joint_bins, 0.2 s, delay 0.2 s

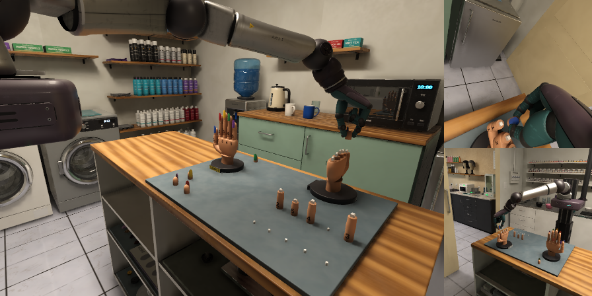R joints -9 84 -64 43 49 43 29, 785 -193 184, -1 -1 -100, 65 -76 0, 2, tips 15 36 124, 15 61 125, 7 45 63, -10 42 56, -22 41 51. Torso joints 880. Base. Camera 92 -463 333, 61 74 -29, 77 -64 0

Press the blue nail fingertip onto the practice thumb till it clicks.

128 128 128 127 128 128 128 0 128 128 128 128 128 128 128 128 128 128 128 128 128 128 128 128 128 128 128
